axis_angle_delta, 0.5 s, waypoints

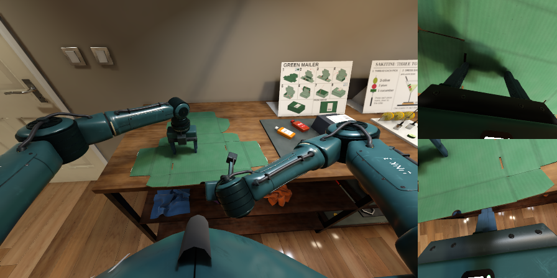R 360 -65 20, 59 1 -81, 2 -100 0, 0. L 541 69 15, 1 0 -100, 3 -100 0, 80. Base. Camera 110 -6 457, 75 -5 -66, -7 -100 0

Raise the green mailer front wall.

right position: 6.2 0.2 3.8; rotation: 0.01 -0.91 -0.42 0.2; gripper: 0.0
left position: -0.1 0.0 -1.5; rotation: -0.13 0.72 -0.68 0.7
base: 0.0 0.0 0.0
